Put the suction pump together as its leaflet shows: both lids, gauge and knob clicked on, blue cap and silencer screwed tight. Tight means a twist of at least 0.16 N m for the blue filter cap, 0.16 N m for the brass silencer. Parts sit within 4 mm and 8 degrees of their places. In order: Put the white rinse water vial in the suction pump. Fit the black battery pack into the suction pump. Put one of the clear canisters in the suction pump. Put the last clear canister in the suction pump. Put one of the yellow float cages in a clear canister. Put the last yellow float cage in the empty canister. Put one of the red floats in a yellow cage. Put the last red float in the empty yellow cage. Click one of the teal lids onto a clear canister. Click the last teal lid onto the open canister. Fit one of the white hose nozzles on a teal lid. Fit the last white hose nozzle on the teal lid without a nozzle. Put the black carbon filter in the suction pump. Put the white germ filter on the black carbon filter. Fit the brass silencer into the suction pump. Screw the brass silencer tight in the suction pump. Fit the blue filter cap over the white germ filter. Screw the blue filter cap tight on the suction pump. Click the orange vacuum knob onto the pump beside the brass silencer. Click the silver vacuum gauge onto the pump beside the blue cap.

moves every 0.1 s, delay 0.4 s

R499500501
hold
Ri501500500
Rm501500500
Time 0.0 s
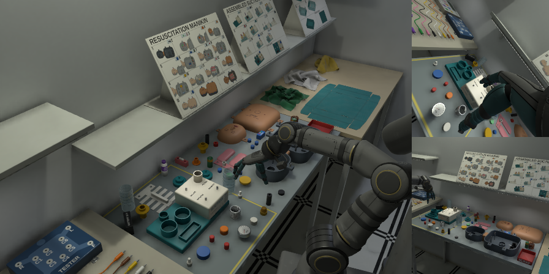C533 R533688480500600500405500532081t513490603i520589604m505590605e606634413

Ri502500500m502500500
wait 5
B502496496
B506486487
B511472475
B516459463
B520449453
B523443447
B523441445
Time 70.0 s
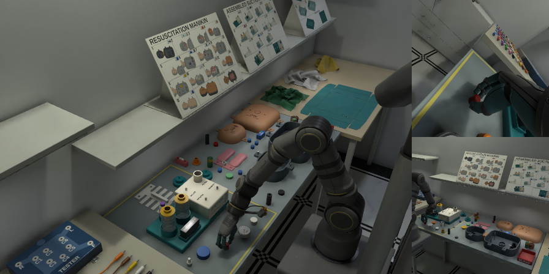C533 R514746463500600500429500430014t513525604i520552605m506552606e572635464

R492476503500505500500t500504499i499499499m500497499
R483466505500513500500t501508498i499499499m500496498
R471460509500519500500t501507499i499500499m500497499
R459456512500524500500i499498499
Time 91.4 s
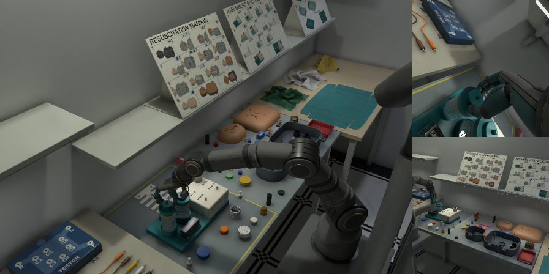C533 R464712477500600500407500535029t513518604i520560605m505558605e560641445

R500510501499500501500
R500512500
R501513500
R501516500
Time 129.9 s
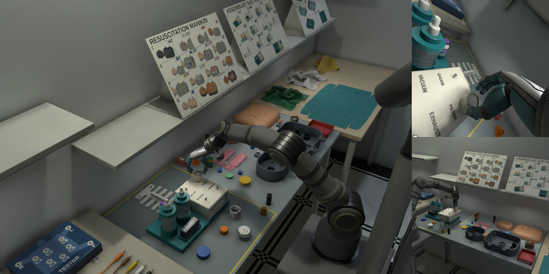C533 R488719529500600500402500518039t513513605i520565605m505565605e555648465

R553502480500482500500
R560511477500482500500
R563516476500483500500e531479495
R563520475500483499500
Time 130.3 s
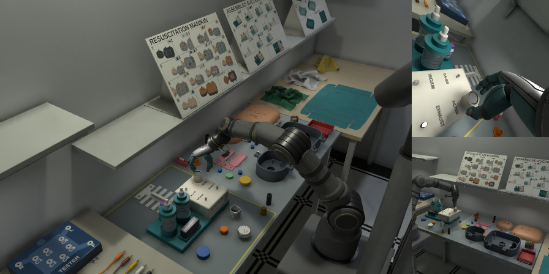C533 R495715527499600499400500508039t513513605i520565605m505565605e560643464

R563523476499484499500
R561525476499485499500
R561528477499485499500
R560530477500485499500
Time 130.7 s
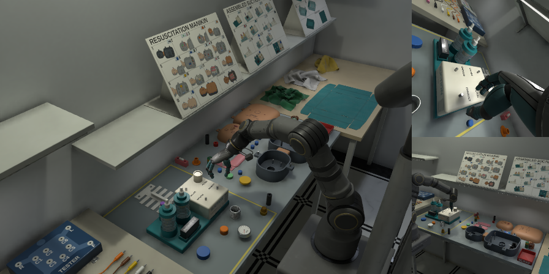C533 R516720518499600500401499487039t513513605i520565605m505565605e570636463

R558532478500485499500
R554532480500486500500
R547531482499488500500
R536525487499492500500e493505509
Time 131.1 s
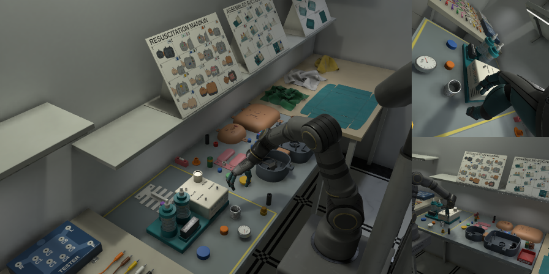C533 R533727512500600500404499473039t513513605i520565605m505565605e577633463

R524518491
R513510495500498499500
R506505498
hold
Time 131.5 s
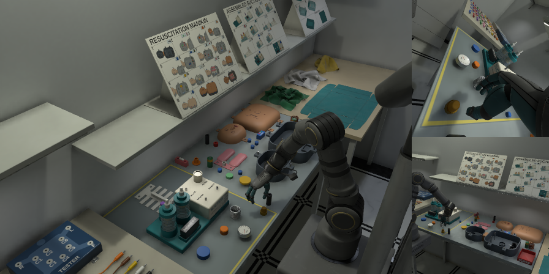C533 R548737506499600500408499460039t513513605i520565605m505565605e578633466

hold
hold
hold
R499504500
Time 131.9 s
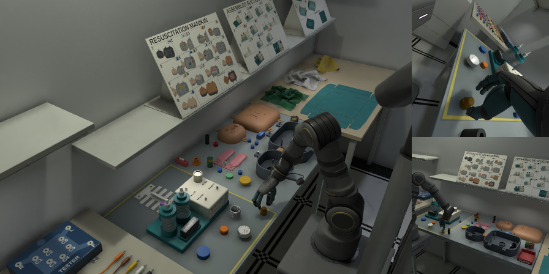C533 R552739504500600500409500459039t513513605i520565605m505565605e577634467

R499510500
R499519500
R500526501t500505500i500497500m500497500
R500524501t500507500i500495500m500495500
R500517501i500495500
Rt500505500i500495500m500495500
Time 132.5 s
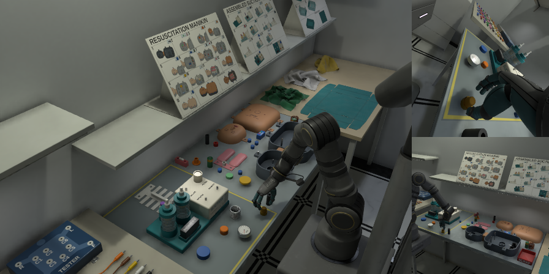C533 R552741504500600500409500459039t513513605i520565605m505565605e575635469

Rt500505500i500495500m500495500
Rt500505500i500495500m500495500
Rt500505500i500495500m500495500
Rt500501500i500499500m500499500
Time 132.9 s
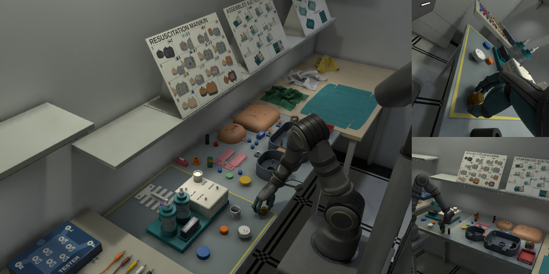C533 R552748505500600499409500459028t513519605i520560605m505561605e571639472

Rt500507498i499497499m500497499
R499495501t501513496i499495498m500494497
R498487501t502518494i499492497m500492496
R489475503500502500500t501516495m500492497
R476463506500506500500t501516495i499492498m499491497
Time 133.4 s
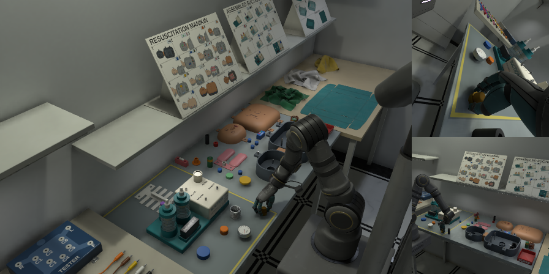C533 R552748504500600500409500459022t513522605i520556606m505557606e571639472

R461456510500508500500
R450455512500509500500
R442457514500509500500
R438460516500509500500e493500488
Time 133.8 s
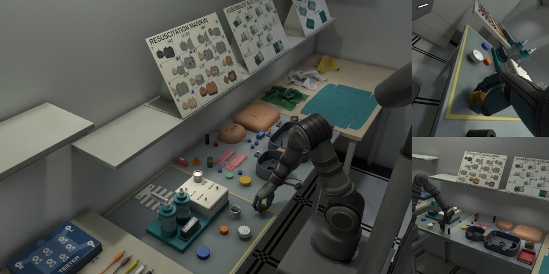C533 R549743505500600500408500460019t513524604i520555605m505556605e574636469

R436463517500509500500
R436466517500510501500
R440474516500510501500
R448485514500510501500
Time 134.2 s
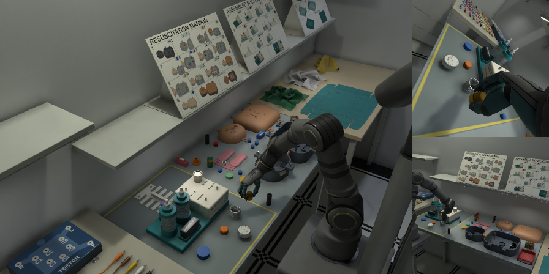C533 R532729509501600500405501470019t513524604i520555605m505556605e577633463

R460497510500508501500
R476508507
R489511504
R497509502
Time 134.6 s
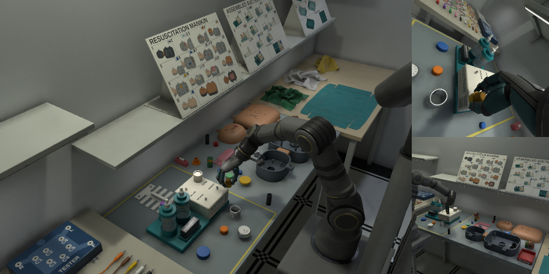C533 R513720514501600499402501480019t513524604i520555605m505556605e570636462

hold
hold
hold
hold
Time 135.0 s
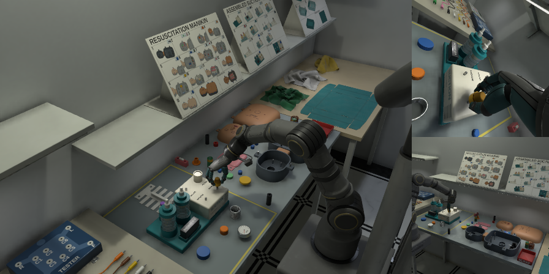C533 R507722516500600499401500484019t513524604i520555605m505556605e566639464

R501501500501500500500
R501502500
R501503500
R500503500
R500504500
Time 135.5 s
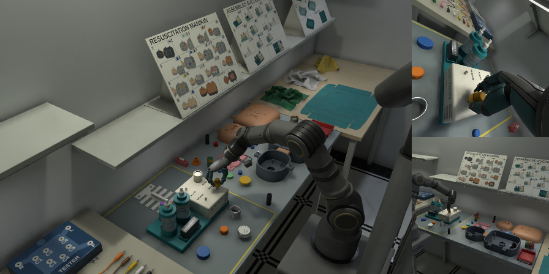C533 R507723516500600500401500484019t513524604i520555605m505556605e566639464

R500506500
R500508500
R500509501
R500507501500503500500
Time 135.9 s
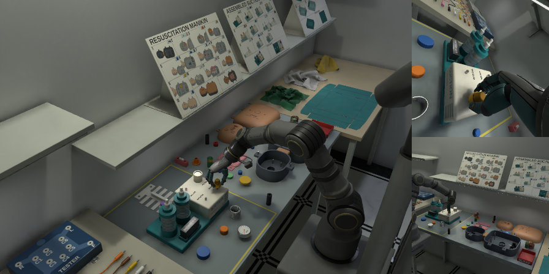C533 R507724516500600500401500484019t513524604i520555605m505556605e566639464

R501504501500507500500
R500501500500517501500t500516495m501492497
R500501501500528500500e508491484
R500501501500542500500
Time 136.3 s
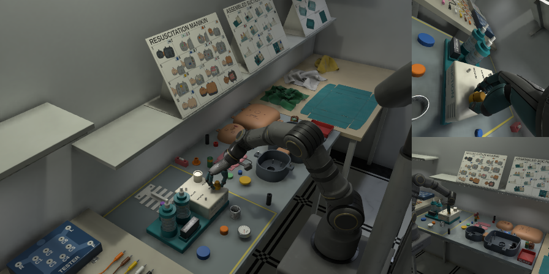C533 R507726516500600500401500484019t513524604i520555605m505556605e565639464

R500502500500553500500
R501503500501561500500e503495461
R501504500500565499500
R501503501501566500500
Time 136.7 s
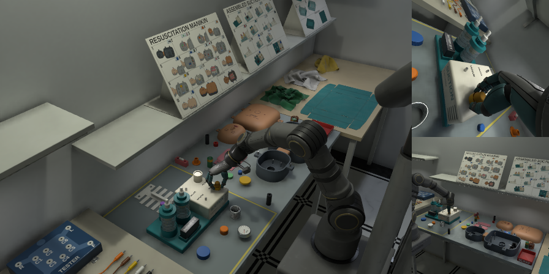C533 R507726516500600500400500509019t512524604i521555605m506556605e567637460

R500501501502566500500
R499500501503566501500
R499499501503566500500
R499500501502566500500
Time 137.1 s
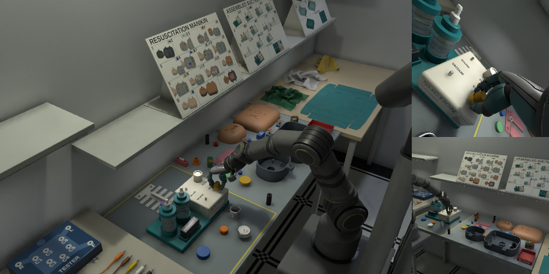C533 R507727516501600499434502575019t512525604i521555605m506557605e564638445

R500500501502566500500
R501501501502567500500t503516495e471563513
R501501501502567499500
R501501501501567499500
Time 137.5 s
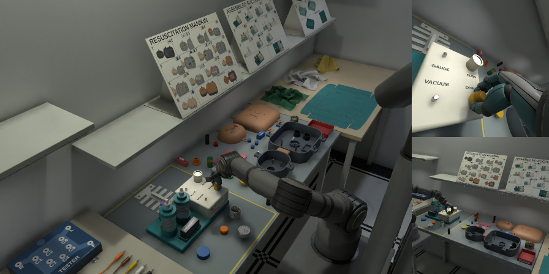C533 R507727516500600499489501599019t512524604i521555605m506557605e548665422

R501501501501563499500t502512497i499494499m499493498
R502501501500548499500t500504499i499498499m500498499
R501501501500530500500t500499500i500501500m500501500e492509531
Rt500499500m500501500
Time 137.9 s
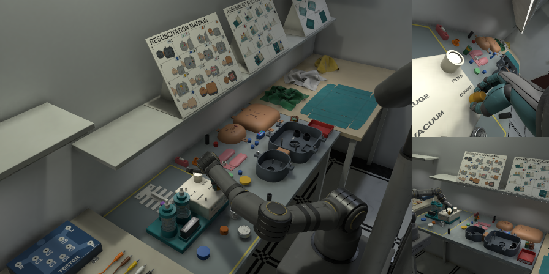C533 R507727516500600501565500576019t512524604i521555605m506557605e539682429

R501501500500506500500t500498500i500502500m500502500
R501500500t500498500i500502500m500503500
Rt500494500i500506500m500506500
Rt500492500i499509500m500506500
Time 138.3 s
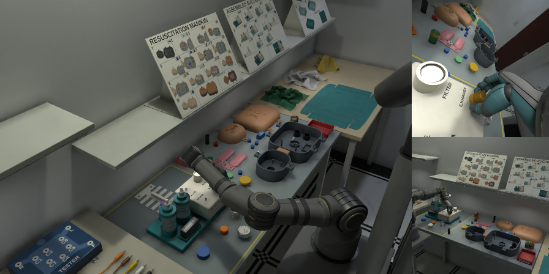C533 R507727516501600501586499550023t512522604i521556605m506558605e536685440

Rt501494500i499507500m499504500
Ri499503500
hold
R501499502
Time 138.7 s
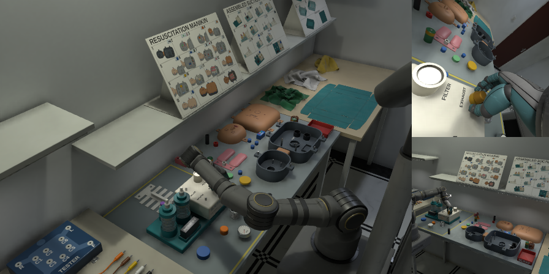C533 R507727516501600501587499549033t512517604i521562605m506564605e536685441

Rt500499500
hold
hold
hold
R500500500499477500500
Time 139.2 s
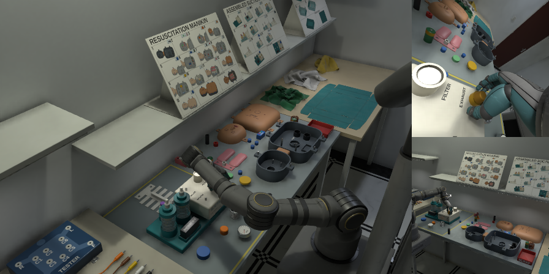C533 R507727516501600501587499549039t512514604i520565605m505566605e536685441

R500500500499455500500
R501499499499436500500
R502499499500429500500e524472446
R502499500501427500500
R502499500501427500500
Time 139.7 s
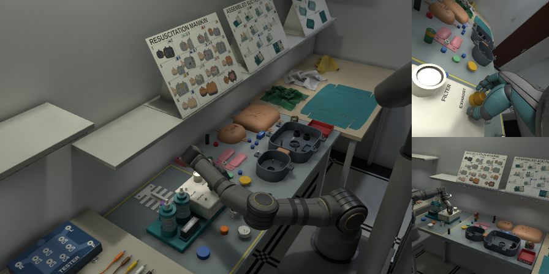C533 R507727516501600500582499557039t512514604i520565605m505566605e537684436

R502499501502428500500
R503501501501430500500
R503503501501432500500e555402570
R503501500500433500500
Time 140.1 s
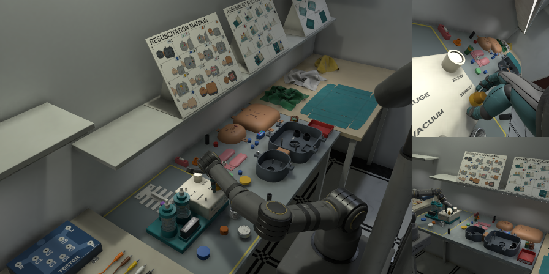C533 R507727516500600499521501598039t512514604i520565605m505566605e544672422

R501498500501432500500
R499496499501429501500
R497496500501427502500e513496555
R497496501500426502500i501498500
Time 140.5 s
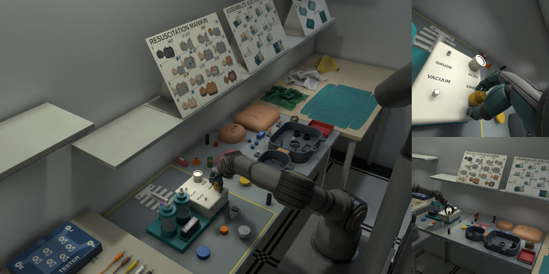C533 R507728516501600499448501585039t512514604i520565605m505565605e559643438

R498496502499426502500i501499500
R500498501498425501500
R501500501498425500500
R502501501498426499500i499499500e471541540
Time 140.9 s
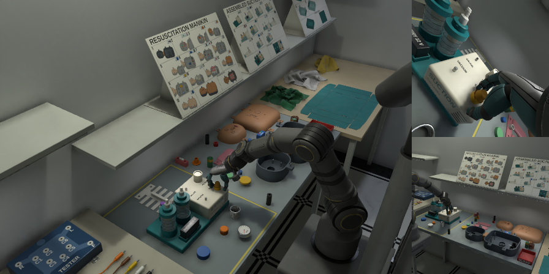C533 R508727516502600501403501526039t512514604i520565605m505565605e568637459

R502501501498426499500t500505500i499495500m500495500
R502501500498427499500
R502501500499441499500i500495500m500495500
R502500501499462499500t500504500i500495500m500495500
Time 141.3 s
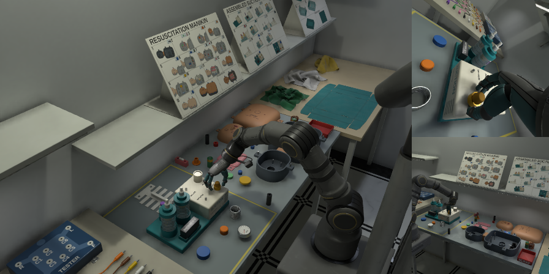C533 R507726516500600502415501448039t512514604i521565605m505565605e560646472

Rt500504500i500495500m500495500
Rt500504500i500495500m500495500
Rt500504500i501500500m501500500
Rt500504500i500501500m500501500
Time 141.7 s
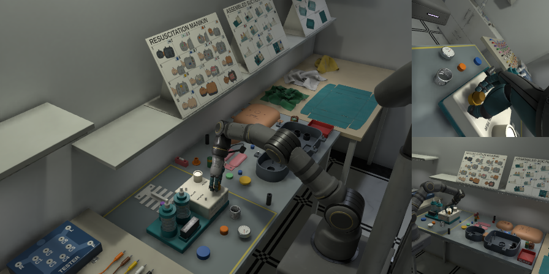C533 R507727516500600501473501404029t512518604i520559605m505560605e553659481

R501500501500506500500t500503499i499496499m500497499
R500500500500525500500t501509498i499493499m499493498e505484490
R500500500500546501500t502514496i499490498m499490497
R500500500501562501500t502514496
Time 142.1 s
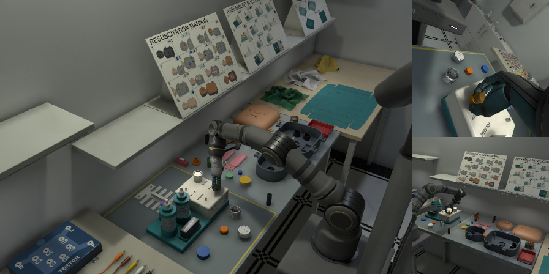C533 R507726516500600500482501402023t513522605i520557606m506558606e553660481

R500500501500570501500t501516496i499491498m500491497
R500499501500572500500e525460463
R501499501500573500500t500516495
R501500501500573500500
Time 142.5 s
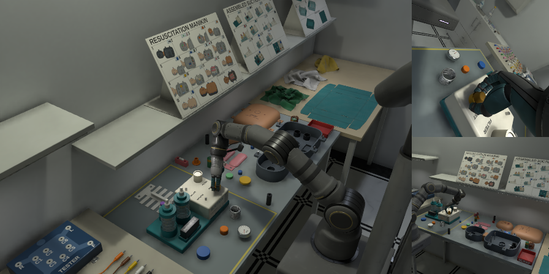C533 R507727516500600501455501411020t513523604i520555606m505556605e556653477

R501500501500573501500
R501500501500572501500e521479461
R502501501501571500500
R502502501501569499500
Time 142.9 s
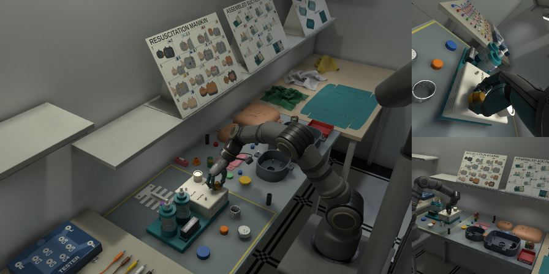C533 R507727516501600501405501468019t513523605i521554606m505555605e564641465

R502502502501567500500e464529424
R501501502502566500500t502514496i498491497m499490496
R500499502503566500500
R500498501503568500500
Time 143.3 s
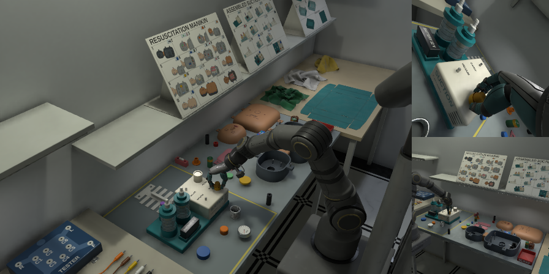C533 R507727516501600499411501545019t512524604i521554606m505556605e568636452

R500498501503570500500m500492498
R500499501502572499500
R501499501502573499500t500516495
R501500501501574499500
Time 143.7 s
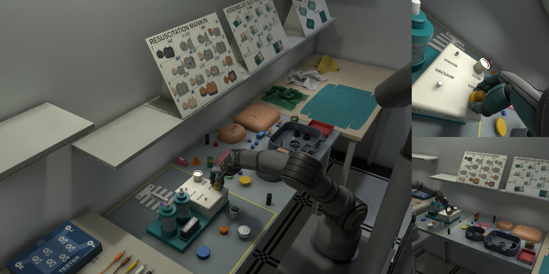C533 R507727516500600498471502596019t514523604i521555606m505556605e551656426

R502500501501574499500i498493498e475534553
R502500501501562498500t501507498i499496499m500496498
R502500501500542498500t501500500i501500500m500499500
Rt501499500i500501500m500501500
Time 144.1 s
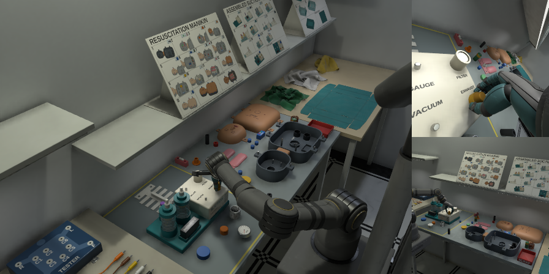C533 R507727516499600499537501593019t512523604i521554605m505556606e541679426

R502499500499509500500t500499500i500502500m500502500
Rt500499500i500503500m500502500
Rt500497500i500503500m500503500
Rt501492500i500509500m500507500
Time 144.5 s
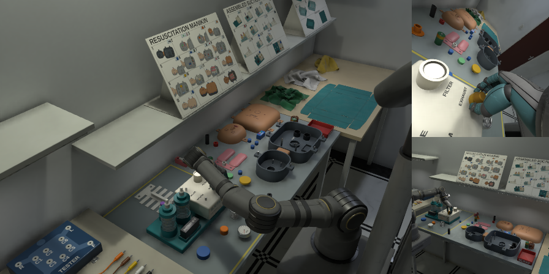C533 R507727516500600501585499553022t512522604i521555606m505557606e536684440

Ri499508500
R500500501t500496500i499505500
hold
R500500501500488500500
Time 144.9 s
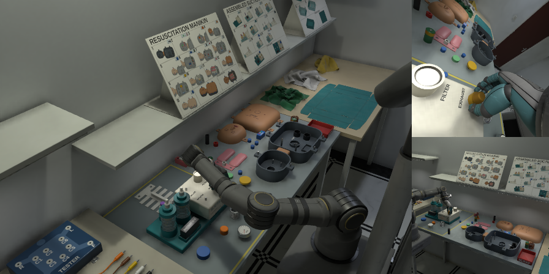C533 R507727516500600500587500549030t512518604i521560606m505561606e536684440

R500500501500466500500
R500500500500446500500e515487450
R501499500500433500500
R501499500501428499500e526466453
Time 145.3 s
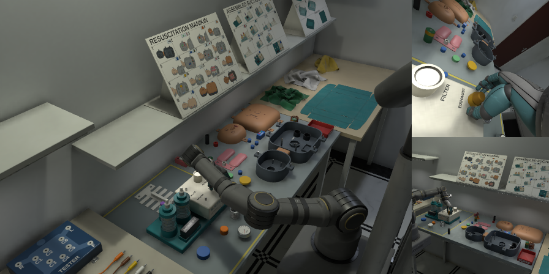C533 R507727516500600500587500549039t513514604i520565606m505565606e536684440

R502499501501426499500
R502500501502427499500
R503501501501429500500e541412521
R503502500501432500500
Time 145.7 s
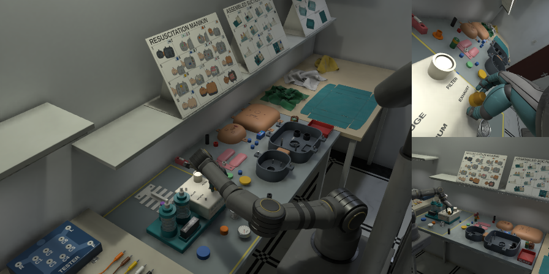C533 R507727516499600499549501587039t512514604i520565606m505565606e541678425

R503502500500433500500
R501500500500433500500
R499497499501430500500
R497497499501428501500i501499500e525485565
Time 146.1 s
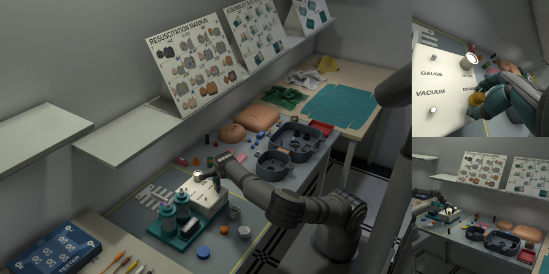C533 R507727516500600499472501596039t513514604i520565606m505565606e552654428

R497496500501426502500
R498497502500426502500i501499500
R499498502499425502500
R501500501498425500500e471533541
